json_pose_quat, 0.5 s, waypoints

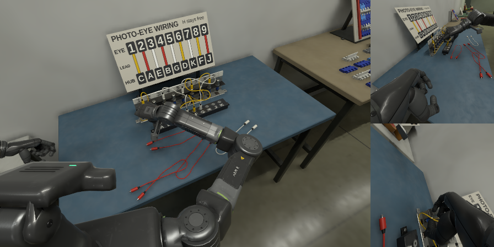R 588 -114 127, 50 5 -86, 47 82 32, 9, tips 17 30 106, 18 64 108, 6 43 74, -10 40 66, -21 40 59. L 432 269 162, -27 -39 -88, -82 57 0, 8, tips 17 -30 106, 18 -64 108, 6 -43 74, -10 -40 66, -21 -40 59. Base. Camera -78 -198 785, 67 -10 -74, -21 -98 -6
{"right": {"position": [0.588, -0.114, 0.127], "rotation": [0.243, 0.281, 0.923, 0.101], "gripper": 0.009, "thumb": [0.017, 0.030, 0.106], "index": [0.018, 0.064, 0.108], "middle": [0.006, 0.043, 0.074], "ring": [-0.010, 0.040, 0.066], "little": [-0.021, 0.040, 0.059]}, "left": {"position": [0.432, 0.269, 0.162], "rotation": [0.215, 0.448, -0.860, 0.113], "gripper": 0.008, "thumb": [0.017, -0.030, 0.106], "index": [0.018, -0.064, 0.108], "middle": [0.006, -0.043, 0.074], "ring": [-0.010, -0.040, 0.066], "little": [-0.021, -0.040, 0.059]}, "base": [0.000, 0.000, 0.000]}

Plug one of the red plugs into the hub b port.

{"right": {"position": [0.553, -0.119, 0.088], "rotation": [0.009, 0.451, 0.883, 0.129], "gripper": 0.010, "thumb": [0.016, 0.030, 0.106], "ring": [-0.010, 0.041, 0.065], "little": [-0.021, 0.039, 0.059]}, "left": {"rotation": [0.213, 0.446, -0.862, 0.114], "gripper": 0.009, "thumb": [0.017, -0.029, 0.107], "ring": [-0.010, -0.041, 0.065]}, "base": [-0.001, 0.000, 0.000]}
